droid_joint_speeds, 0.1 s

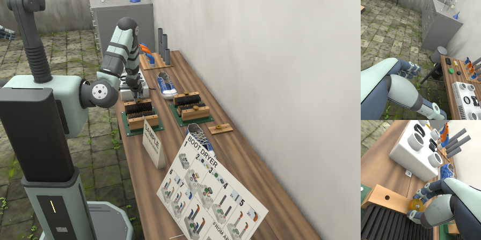R joints 138 15 -6 128 0 27 -13, 458 -271 88, -1 -1 -100, 100 -8 -1, 20, tips 13 24 104, 21 55 105, 5 57 105, -8 35 47. L joints 153 77 73 105 72 -19 18, 479 314 448, 36 -84 -41, -77 -51 38, 81, tips 13 10 103, 18 -89 104, 3 -89 105, -11 -90 102. Torso joints 693. Base. Camera -941 -535 967, 81 1 -59, 2 -100 1

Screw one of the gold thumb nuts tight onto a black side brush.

[-0.15, -0.78, 0.47, -0.02, 1.27, -0.30, 2.54, 0.94, 0.000, 0.000, 0.000, 0.000, 0.000, 0.000, 0.000, 0.000, 0.000, 0.000, 0.000, 0.000, 0.00, 0.00, 0.00, 0.01, 0.00, 0.00, 0.00, 0.00, 0.000, 0.000, 0.000, 0.000, 0.000, 0.000, 0.000, 0.000, 0.000, 0.000, 0.000, 0.000, 0.000, 0.000, 0.000, 0.00]
